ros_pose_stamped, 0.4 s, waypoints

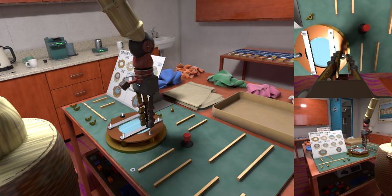R 483 -58 114, 1 0 -100, 0 -100 0, 19. Base. Camera 109 -586 487, 53 75 -40, 79 -61 -8
pose: {position: {x: 0.4833, y: -0.0583, z: 0.1138}, orientation: {x: -1.000, y: -0.001, z: -0.004, w: 0.002}}
gripper: {position: 0.0193}
base: {forward: 0.0000, left: 0.0000, turn_left: 0.000}

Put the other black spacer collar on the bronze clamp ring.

pose: {position: {x: 0.4820, y: -0.0643, z: 0.1059}, orientation: {x: -1.000, y: -0.005, z: 0.002, w: -0.001}}
gripper: {position: 0.0004}
base: {forward: -0.0003, left: -0.0003, turn_left: 0.000}
